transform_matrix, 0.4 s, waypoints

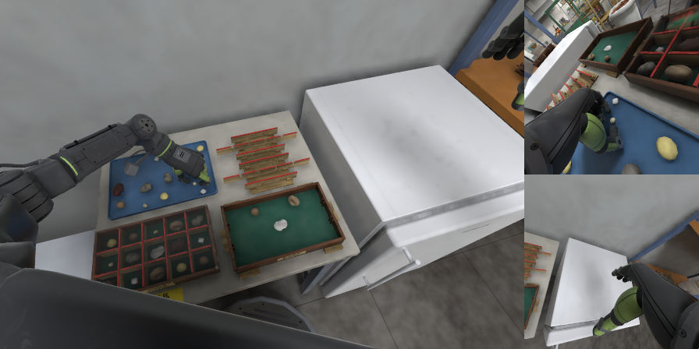R 471 -259 443, 0 0 -100, 100 0 0, 96, tips 15 -12 123, 21 106 124, 4 106 125, -13 107 122, -28 104 102. L 447 294 5, -1 -3 -100, 1 100 -3, 14, tips 17 -26 106, 17 -68 108, 6 -44 75, -10 -41 66, -21 -39 60. Base. Head 12 56. Camera 93 15 659, 54 11 -83, 20 -98 0
right matrix: 0.001 1.000 -0.002 0.471 1.000 -0.001 0.000 -0.259 0.000 -0.002 -1.000 0.443; gripper: 0.096; thumb: 0.015 -0.012 0.123; index: 0.021 0.106 0.124; middle: 0.004 0.106 0.125; ring: -0.013 0.107 0.122; little: -0.028 0.104 0.102
left matrix: -1.000 0.011 -0.006 0.447 0.011 1.000 -0.029 0.294 0.006 -0.029 -1.000 0.005; gripper: 0.014; thumb: 0.017 -0.026 0.106; index: 0.017 -0.068 0.108; middle: 0.006 -0.044 0.075; ring: -0.010 -0.041 0.066; little: -0.021 -0.039 0.060
base: 0.000 0.000 0.000
head: 0.204 0.980

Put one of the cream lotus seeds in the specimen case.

right matrix: 0.000 1.000 -0.001 0.471 1.000 0.000 0.001 -0.260 0.001 -0.001 -1.000 0.443
left matrix: -1.000 0.001 -0.003 0.447 0.001 0.999 -0.035 0.294 0.003 -0.035 -0.999 -0.001; gripper: 0.012; index: 0.018 -0.064 0.107; middle: 0.006 -0.044 0.074; ring: -0.010 -0.040 0.066
base: 0.000 0.000 -0.001
